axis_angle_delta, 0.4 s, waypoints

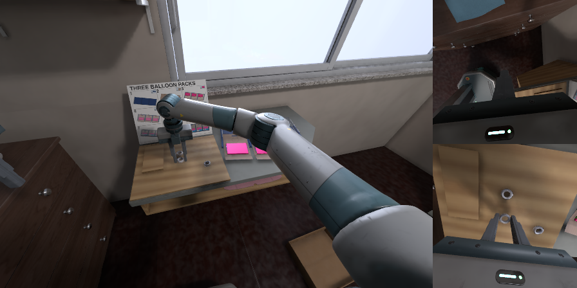R 656 69 42, 0 1 -100, 6 -100 -1, 33. L 469 469 212, 0 0 -100, 100 0 0, 0. Base. Head -9 40. Camera 139 -10 558, 75 -12 -65, -16 -99 0

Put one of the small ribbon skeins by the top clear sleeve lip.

right position: 1.4 -9.2 3.0; rotation: -0.07 0.16 -0.98 1.9; gripper: 2.5
left position: 0.0 0.0 0.0; rotation: -0.97 -0.23 -0.04 0.1
base: 0.0 0.0 0.0
